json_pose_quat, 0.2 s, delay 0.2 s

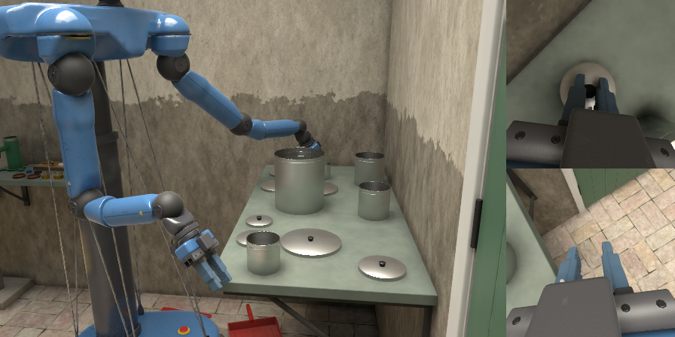R 529 -253 37, 67 -6 -74, -8 -100 0, 30. L 403 838 29, 32 42 -85, 79 -61 0, 16. Base. Camera 1034 -1028 584, -45 85 -28, 89 46 -3
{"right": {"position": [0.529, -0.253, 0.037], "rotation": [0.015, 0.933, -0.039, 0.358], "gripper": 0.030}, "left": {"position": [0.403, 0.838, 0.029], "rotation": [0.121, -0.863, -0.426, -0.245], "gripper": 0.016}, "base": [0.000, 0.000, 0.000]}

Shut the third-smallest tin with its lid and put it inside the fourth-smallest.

{"right": {"position": [0.529, -0.252, 0.037]}, "left": {"position": [0.406, 0.834, 0.081], "gripper": 0.000}}
